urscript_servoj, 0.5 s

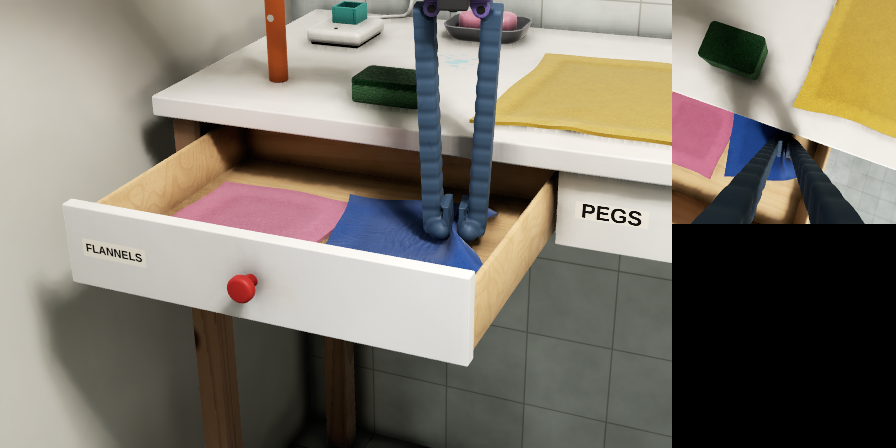R joints -17 66 71 2 41 -41, 860 269 765, 1 3 -100, 84 -54 0, 5. Torso joints 261. Camera 344 -820 1314, 29 86 -42, 94 -33 -3
servoj([-0.3038, 1.1587, 1.2459, 0.0309, 0.7163, -0.7227])
rq_move(248)
set_torso([0.261])

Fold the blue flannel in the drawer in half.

servoj([-0.3530, 1.0505, 1.3873, 0.0284, 0.6814, -0.6725])
rq_move(247)
